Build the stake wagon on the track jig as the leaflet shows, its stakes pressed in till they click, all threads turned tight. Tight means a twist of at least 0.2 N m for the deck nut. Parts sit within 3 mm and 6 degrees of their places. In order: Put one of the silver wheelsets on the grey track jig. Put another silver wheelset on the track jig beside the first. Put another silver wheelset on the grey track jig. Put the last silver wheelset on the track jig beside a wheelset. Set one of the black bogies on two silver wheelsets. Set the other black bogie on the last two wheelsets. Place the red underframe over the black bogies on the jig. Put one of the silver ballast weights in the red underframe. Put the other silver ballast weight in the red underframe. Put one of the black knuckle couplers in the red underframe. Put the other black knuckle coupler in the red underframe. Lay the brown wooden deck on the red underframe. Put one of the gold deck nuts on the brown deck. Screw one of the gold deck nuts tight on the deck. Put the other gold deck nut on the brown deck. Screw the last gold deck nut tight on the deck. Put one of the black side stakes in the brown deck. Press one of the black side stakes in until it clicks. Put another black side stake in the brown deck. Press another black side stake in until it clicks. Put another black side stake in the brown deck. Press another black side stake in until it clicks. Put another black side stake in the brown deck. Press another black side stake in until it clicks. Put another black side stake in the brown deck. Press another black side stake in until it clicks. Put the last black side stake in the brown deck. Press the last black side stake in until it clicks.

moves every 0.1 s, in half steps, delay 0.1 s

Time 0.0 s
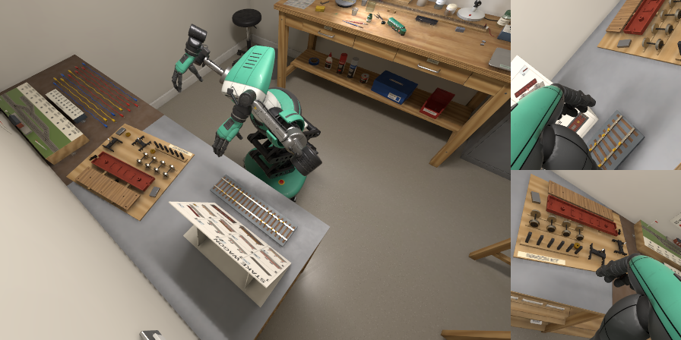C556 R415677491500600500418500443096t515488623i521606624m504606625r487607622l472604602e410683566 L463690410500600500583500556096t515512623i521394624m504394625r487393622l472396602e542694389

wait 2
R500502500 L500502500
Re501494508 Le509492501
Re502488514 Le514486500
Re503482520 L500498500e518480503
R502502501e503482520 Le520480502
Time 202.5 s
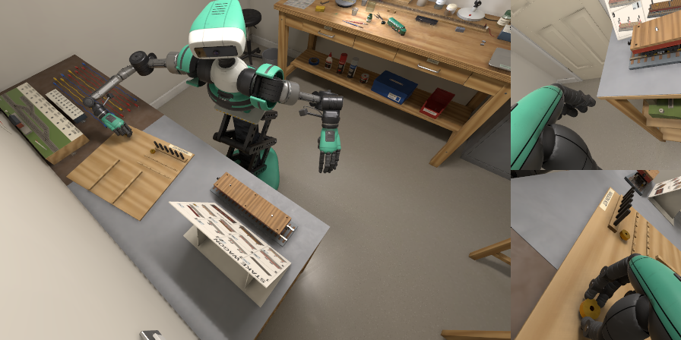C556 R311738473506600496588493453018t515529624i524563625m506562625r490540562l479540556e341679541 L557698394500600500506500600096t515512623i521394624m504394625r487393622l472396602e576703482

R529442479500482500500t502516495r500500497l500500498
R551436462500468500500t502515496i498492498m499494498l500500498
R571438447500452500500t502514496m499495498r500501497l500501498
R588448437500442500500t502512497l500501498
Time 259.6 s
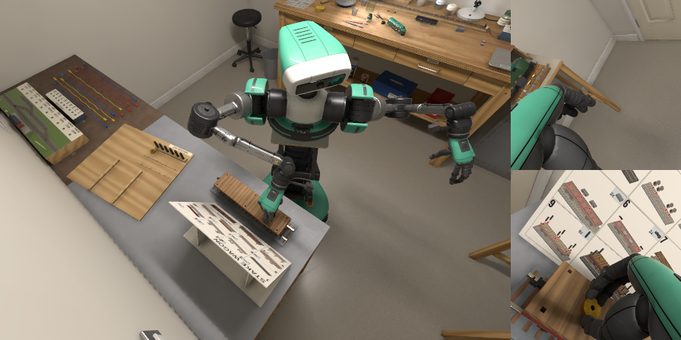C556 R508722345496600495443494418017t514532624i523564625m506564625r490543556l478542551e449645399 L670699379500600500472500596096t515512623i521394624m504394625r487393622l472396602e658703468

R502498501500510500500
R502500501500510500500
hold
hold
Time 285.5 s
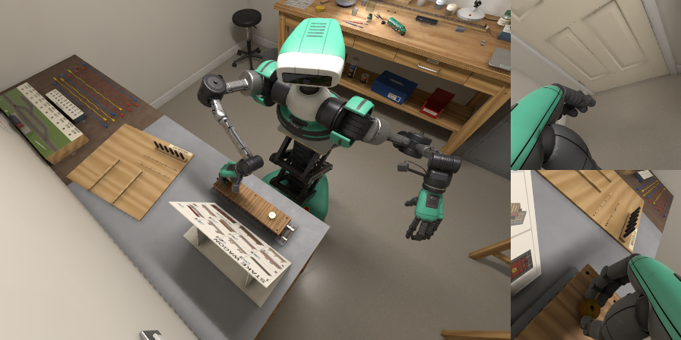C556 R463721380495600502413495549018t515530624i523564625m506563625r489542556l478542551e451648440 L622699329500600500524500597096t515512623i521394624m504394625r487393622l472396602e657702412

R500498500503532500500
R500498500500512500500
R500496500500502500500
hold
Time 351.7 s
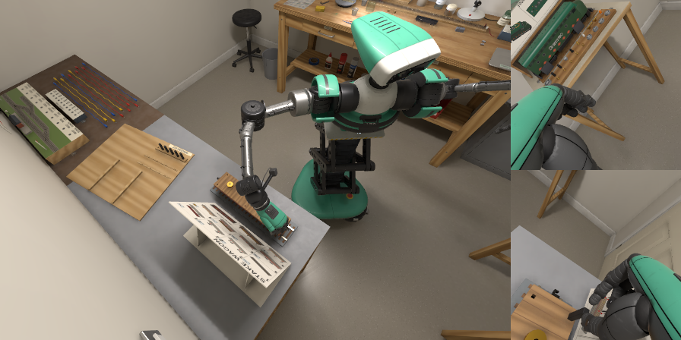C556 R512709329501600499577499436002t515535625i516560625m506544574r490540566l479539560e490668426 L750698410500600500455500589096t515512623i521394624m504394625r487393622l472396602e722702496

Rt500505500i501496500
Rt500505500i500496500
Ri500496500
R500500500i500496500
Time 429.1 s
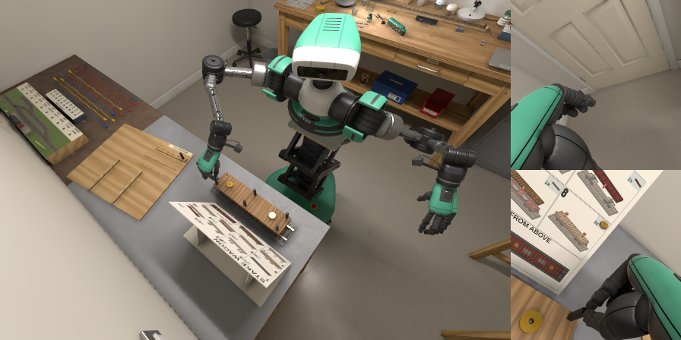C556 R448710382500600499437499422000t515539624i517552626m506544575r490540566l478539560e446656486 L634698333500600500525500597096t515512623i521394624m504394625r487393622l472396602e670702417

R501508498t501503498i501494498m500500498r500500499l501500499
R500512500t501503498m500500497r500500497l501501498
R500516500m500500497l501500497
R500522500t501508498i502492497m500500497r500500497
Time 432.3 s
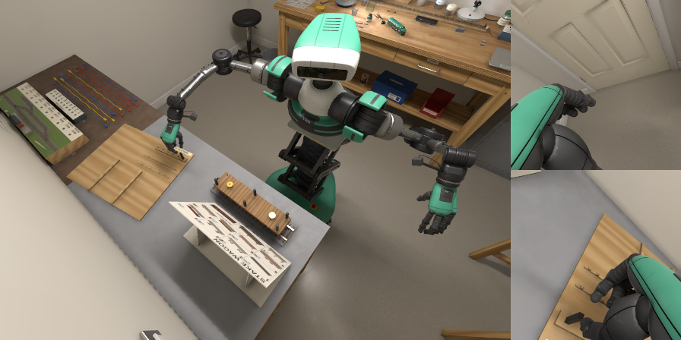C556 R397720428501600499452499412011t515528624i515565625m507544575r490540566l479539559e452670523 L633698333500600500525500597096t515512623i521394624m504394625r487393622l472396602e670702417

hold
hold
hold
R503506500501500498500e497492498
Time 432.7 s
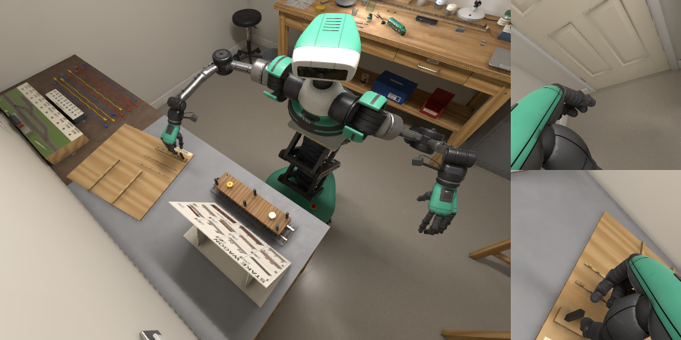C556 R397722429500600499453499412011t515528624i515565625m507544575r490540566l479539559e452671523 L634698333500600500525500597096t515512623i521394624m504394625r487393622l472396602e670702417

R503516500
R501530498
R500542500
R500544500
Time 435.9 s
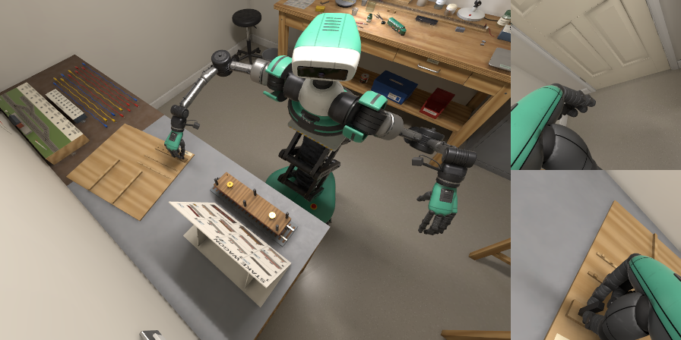C556 R397733429501600499453500412000t515537624i516556625m507544571r491540562l479539556e451671522 L634698333500600500525500597096t515512623i521394624m504394625r487393622l472396602e670702417

R517448490498502499500m500500497r500500497l500500498
R537436479498504499500
R562432463500506500500i501489496m500500497r499500497l500500498
R582440453502508501500
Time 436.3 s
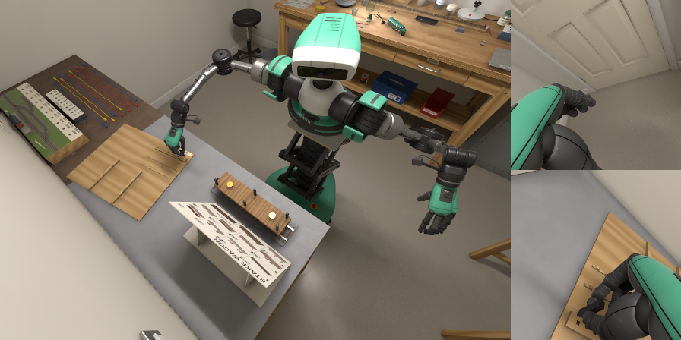C556 R402723426501600498451499413000t515537624i517556625m507544567r491540559l479540554e452670523 L633698333500600500525500597096t515512623i521394624m504394625r487393622l472396602e670702417

R595450445500508500500t502510497m500500497r500501498l500501498
R599460442501508498500e491482479
R602470442501508498500m500501498l500501499e487478469
R605476441501510498500m500501498r499501499e483474461
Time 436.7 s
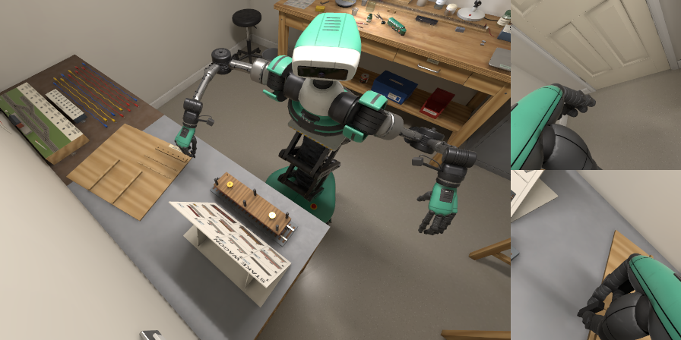C556 R418714417501600499447499415000t515537624i516556625m507544564r490541557l479541552e451668521 L634698333500600500525500597096t515512623i521394624m504394625r487393622l472396602e670702417

R606486440500510497500e484478450
R606486440498510499500e485474441
R606490440500508500500r500502499e485470431
R603494443500508500500e488468423
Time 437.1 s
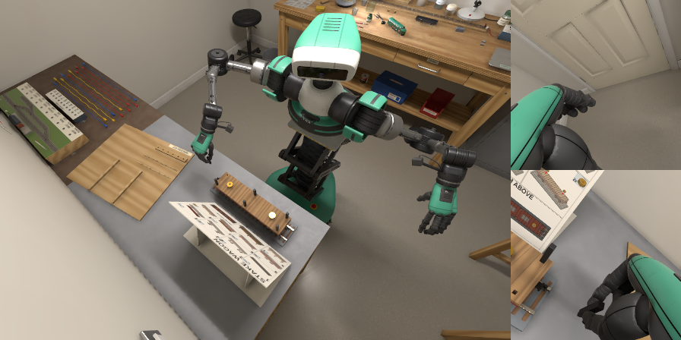C556 R441710404501600499441500420000t515537624i516556625m507545563r490542556l478541551e448663512 L633698333500600500525500597096t515512623i521394624m504394625r487393622l472396602e670702417

R589504450501508498500
R566512461
R538518478
R515516493498502499500
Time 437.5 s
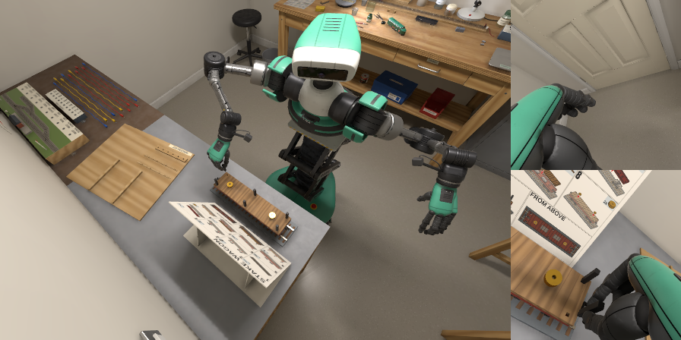C556 R457711395501600500437501422000t515537624i516556625m507545563r490543556l478541551e446658497 L634699333500600500525500597096t515512623i521394624m504394625r487393622l472396602e670702417

R502510501
hold
hold
hold
R498508499497504500500
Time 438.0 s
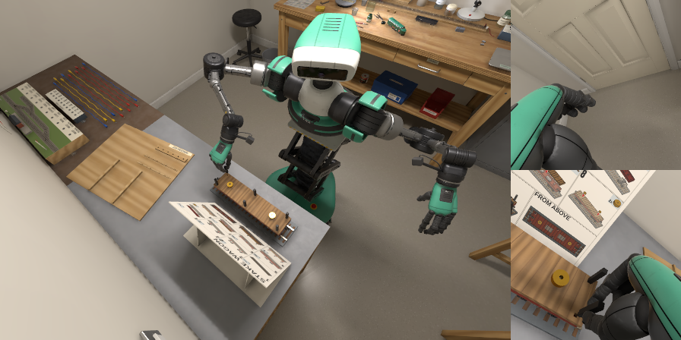C556 R459713394501600499436500423000t515537624i516556625m507545563r490543556l478541551e446659496 L634698333500600500525500597096t515512623i521394624m504394625r487393622l472396602e670702417

R497514500495506504500
R499516502495506504500
R499512502
hold
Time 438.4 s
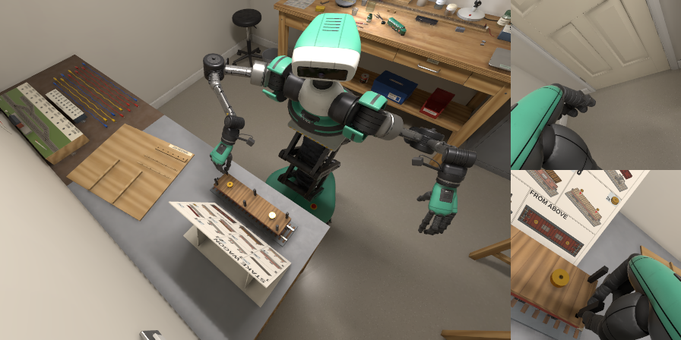C556 R458716394500600496434497425000t515537624i516556625m507545563r490543556l478541551e446660496 L634698333500600500525500597096t515512623i521394624m504394625r487393622l472396602e670702417

R500502500
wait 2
R500500500500502500500
hold
R500504500500502500500
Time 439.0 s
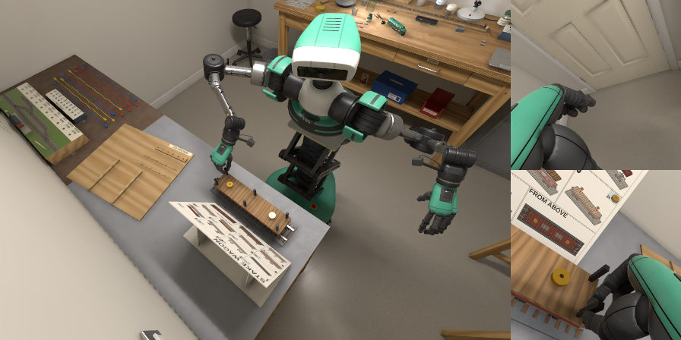C556 R458717394500600496433497426000t515537624i516556625m507545563r490543556l478541551e445660496 L634698333500600500525500597096t515512623i521394624m504394625r487393622l472396602e670702417

R500508500
R502510501
R500506500
R500504500
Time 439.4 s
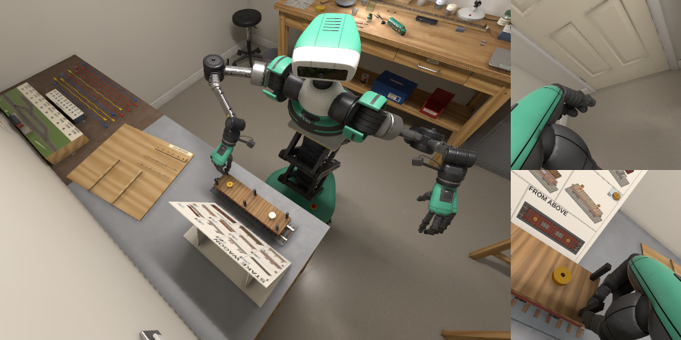C556 R458718394500600496433497426000t515537624i516556625m507545563r490543556l478541551e445661495 L634699333500600500525500597096t515512623i521394624m504394625r487393622l472396602e670702417

hold
hold
hold
Rt501505498i501495498
Rt500501500i500499500
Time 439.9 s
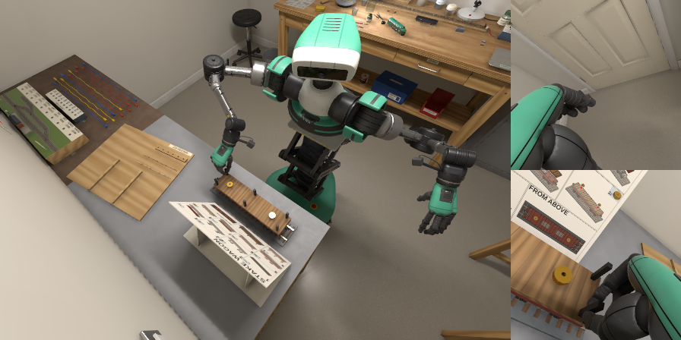C556 R458718394500600496433497426000t515536624i516556625m507545563r490543556l478541551e445661495 L634698333500600500525500597096t515512623i521394624m504394625r487393622l472396602e670702417

Rt500499500i500501500
Rt500498500i500501500
Rt500498500i500502500
Rt500497500i499503500
Rt500496500i499506500m500499504r500498504l500500502
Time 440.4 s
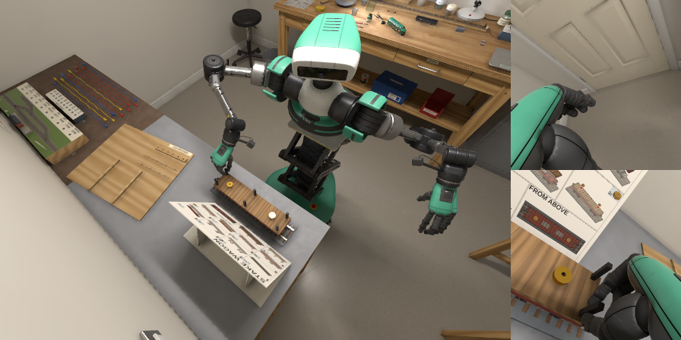C556 R458718394500600496433497426003t515534624i516558626m507545563r490543556l478541551e445661495 L634699333500600500525500597096t515512623i521394624m504394625r487393622l472396602e670702417

Rl500499503
Rm500499507r500498507l501498506
hold
R500494500m499501504r500500504l500500503
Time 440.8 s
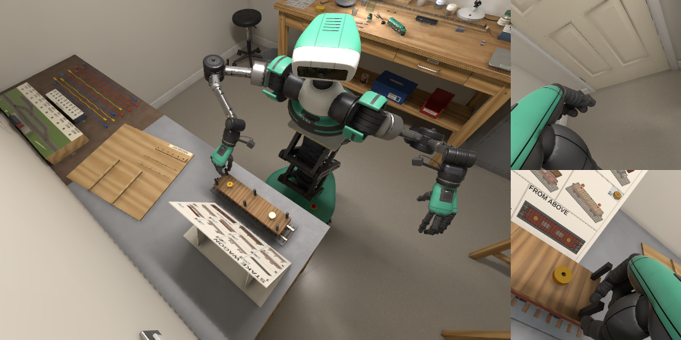C556 R458718394500600496433497426008t515530624i515563626m507544569r490541562l479540556e445661495 L634698333500600500525500597096t515512623i521394624m504394625r487393622l472396602e670702417

R500484500m499500502r500500502l500500502
R500472500500498500500m500500502r500500502e502486501
R500460500503496500500m500500502e505478503
R500460500506494499500m500500502l500500501
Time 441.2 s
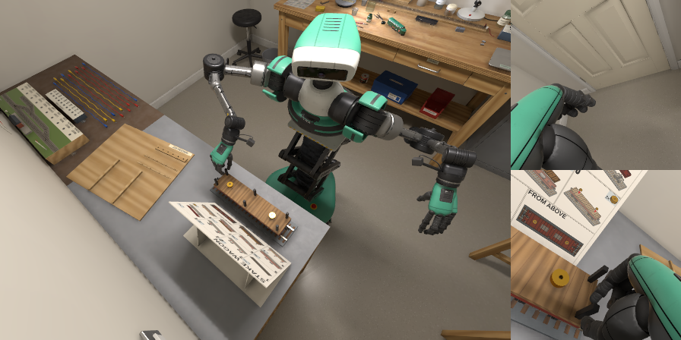C556 R458715394500600496433497425009t515530624i515564626m506544572r490540565l478539559e445660495 L634699333500600500525500597096t515512623i521394624m504394625r487393622l472396602e670702417

R500470500506494499500m500500502
R498486499
R498492499
R500498500500498500500
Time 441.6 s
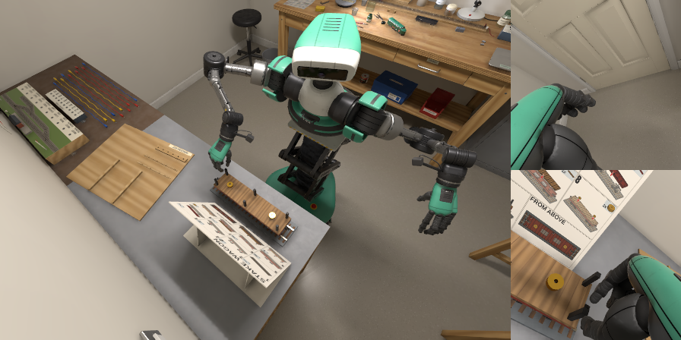C556 R458710394500600499436500423009t515530624i515564626m506544574r490541566l478539559e446657495 L634699333500600500525500597096t515512623i521394624m504394625r487393622l472396602e670702417

hold
hold
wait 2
Rt500504500i500494500
hold
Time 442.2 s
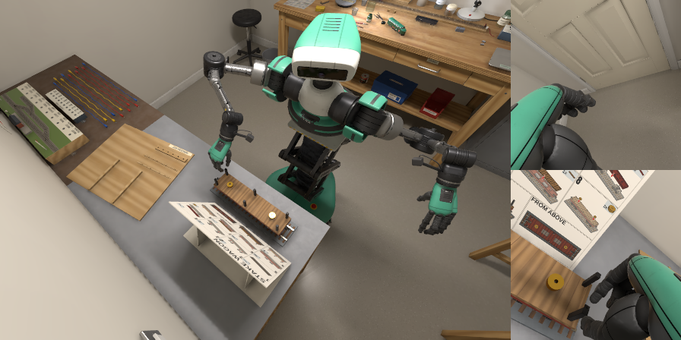C556 R458710394500600499436500423009t515530624i515564626m506544574r490541566l478539559e446657496 L634699333500600500525500597096t515512623i521394624m504394625r487393622l472396602e670702417

Ri501494500
Rt500503501i501494500
Rt500503501i501494500
Rt500504500i501494499
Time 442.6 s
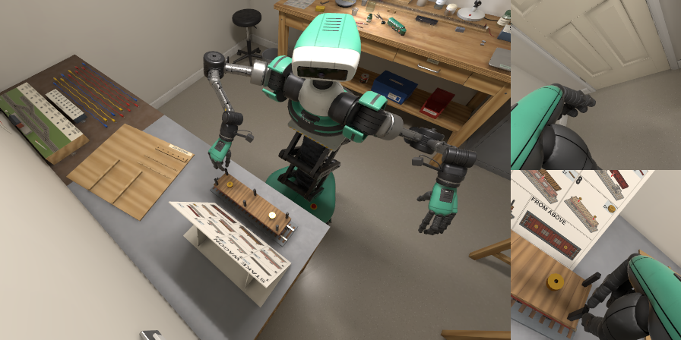C556 R458710394500600499436500423000t515535625i516556626m506544574r490541566l478539559e446657496 L634698333500600500525500597096t515512623i521394624m504394625r487393622l472396602e670702417

Rt500506499
Rt500506500
R500500500t500505500
R500502500t500503499i500497499
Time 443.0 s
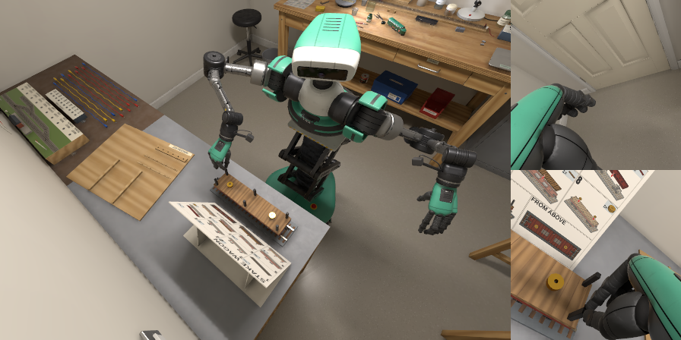C556 R458710394500600499436500423000t515539625i517552625m506544574r490541566l478539559e446657496 L634698333500600500525500597096t515512623i521394624m504394625r487393622l472396602e670702417

R501506498503500500500t501505498i501494499m500500498r500500498l501500498
R500512500m500500497r500500497
R500516500m500500497r500500497l501500497
R500520500t501506498i501493498m500500497r500500498
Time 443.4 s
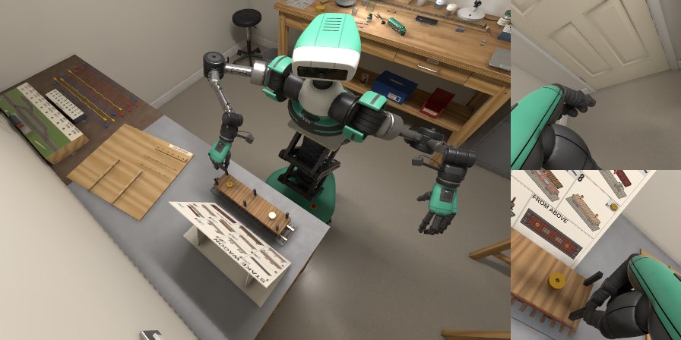C556 R458711394500600500436500423000t515540625i517551625m506544572r490541563l479539558e446657495 L634698333500600500525500597096t515512623i521394624m504394625r487393622l472396602e670702417

R502522501t501511496i501489496m500500497r500500497l500500498
R500522503t501512496i501488496m500500497l500500498
R498516503m500500497r500500497l500501498
R498506503t501509498i501493498m500500497r500501497l500501498
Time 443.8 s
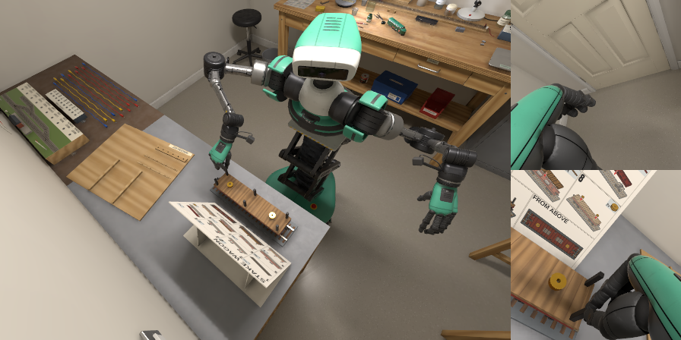C556 R458712394500600499436500423000t514540624i517549625m506544568r490540560l479540555e446658495 L634699334500600499525500597096t515512623i521394624m504394625r487393622l472396602e670702417

R499498502t501506499i500498499m500500499r500501499l500501500
R500492500m500500503r500500502l500500502
R500492500t502514495i502488495m500500501r500500501l500500501
Rm500500498r500501499l500500498
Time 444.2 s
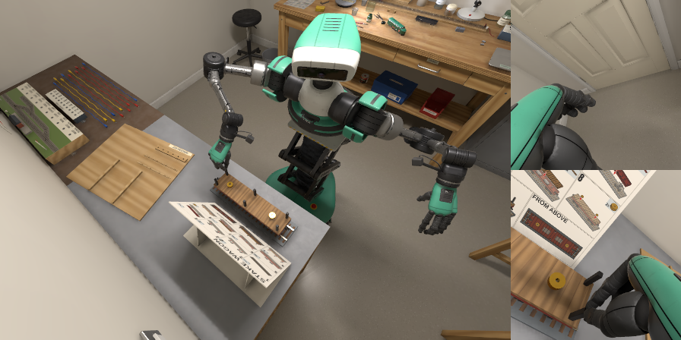C556 R458710394500600501436501423000t514541625i517552625m506544568r490541560l478540555e446658495 L633699333500600500525500597096t515512623i521394624m504394625r487393622l472396602e670702417

Rr500501497
R500498500m500500497l501501498
Rm500501498r499501498l500501498
R500498500t502512496i502488496
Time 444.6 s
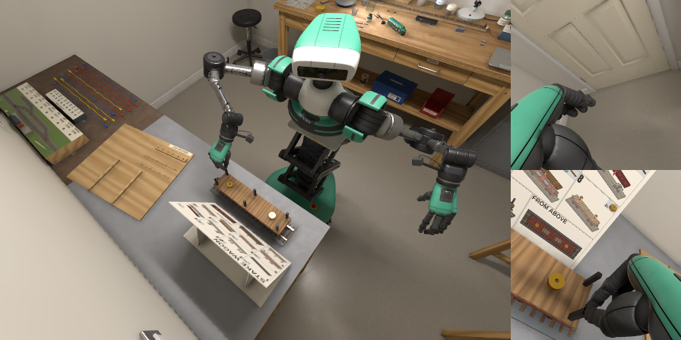C556 R458710394500600501436501423000t514542624i517551625m506544565r490542558l478541552e446657495 L634698333500600500525500597096t515512623i521394624m504394625r487393622l472396602e670702417

R500490500t502505498i501494498m500500501r500500501l500500501
R502480501t501492500i499507500m500499507r500500504l501499504
R505464503t501484500i499517501m500499509r500498508l500499505
R510452507t500485500i498520501m500499508l500499503
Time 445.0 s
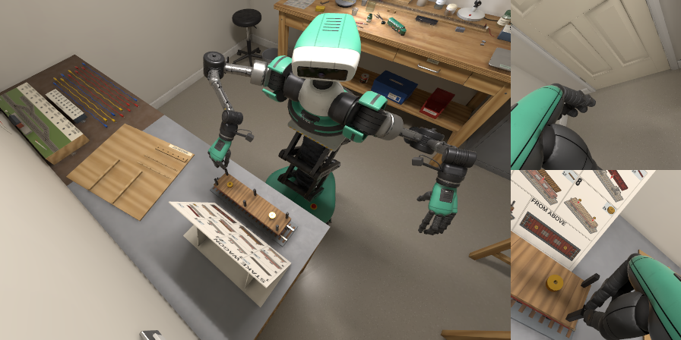C556 R458708394500600501436501423000t515537624i516553626m506544569r490542560l478541554e446657495 L634698333500600500525500597096t515512623i521394624m504394625r487393622l472396602e670702417

R525444517t500489500i499513500m500499503r500499504l500500502
R540440526m500500501r500500502l500500502e507474515
R552442534e509472516
R556448535500500500500e508476513
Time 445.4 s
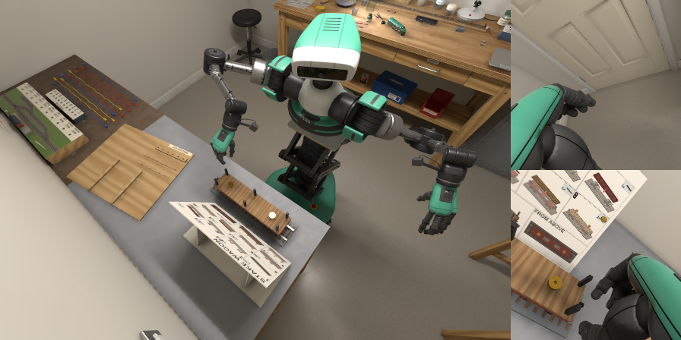C556 R464696398500600500437500423017t515524624i515570626m507543574r490540565l478540558e447654497 L633698333500600500525500597096t515512623i521394624m504394625r487393622l472396602e670702417

R551460531l501500501e507482507
R539468525e507484505
R526476516t500501500l501499501
R516486511
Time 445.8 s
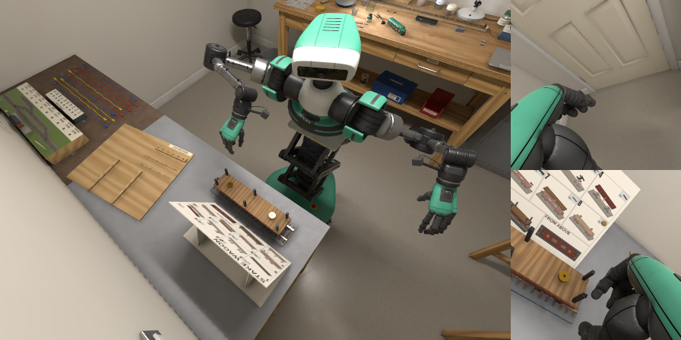C556 R473689404500600500436500423018t515523624i515570626m507543574r490540566l479540559e448649499 L634698333500600500525500597096t515512623i521394624m504394625r487393622l472396602e670702417

hold
R503498502
hold
hold
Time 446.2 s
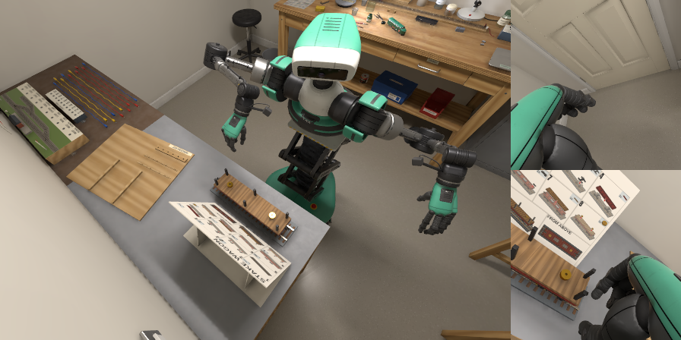C556 R475688405500600500436500423017t515524624i515570626m507543574r490540566l479539559e449648499 L634698333500600500525500597096t515512623i521394624m504394625r487393622l472396602e670702417

hold
hold
hold
hold
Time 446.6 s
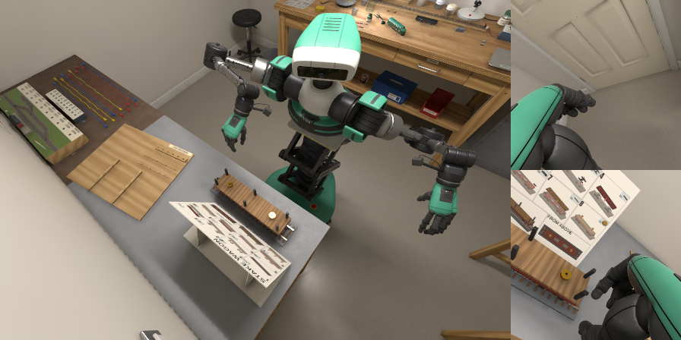C556 R475688405500600500436501423017t515524624i515570626m507543574r490540566l479539559e449648499 L634698333500600500525500597096t515512623i521394624m504394625r487393622l472396602e670702417

hold
hold
hold
hold
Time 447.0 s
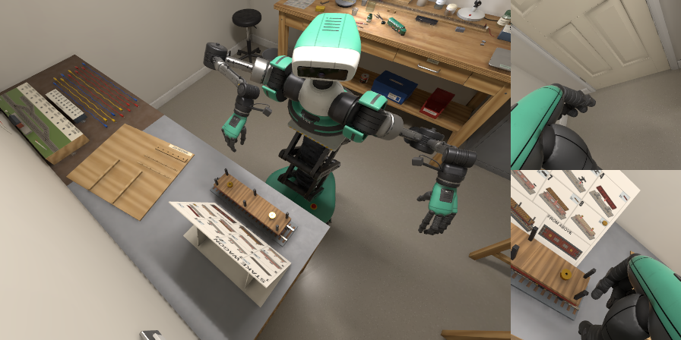C556 R475688405500600501436501423017t515524624i515570626m507543574r490540566l479539559e449648499 L634698333500600500525500597096t515512623i521394624m504394625r487393622l472396602e670702417

done
